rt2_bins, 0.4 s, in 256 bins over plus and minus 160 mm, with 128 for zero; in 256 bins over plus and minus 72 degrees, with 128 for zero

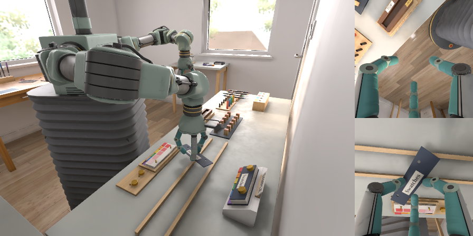R 457 -228 64, -1 -1 -100, -77 -64 2, 41, tips 0 -29 146, 25 16 145, -22 15 145. L 405 282 170, 1 0 -100, -62 -78 0, 75, tips 0 46 146, 39 -23 146, -39 -23 146. Base. Camera 470 -782 460, -10 90 -43, 100 10 -3

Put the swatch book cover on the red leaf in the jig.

0 95 144 127 128 127 56 208 128 128 128 128 128 128 128 128 128 128 128 128 128 128 128 121 128 128 128 128 128 128 128 128 128 128 128 128
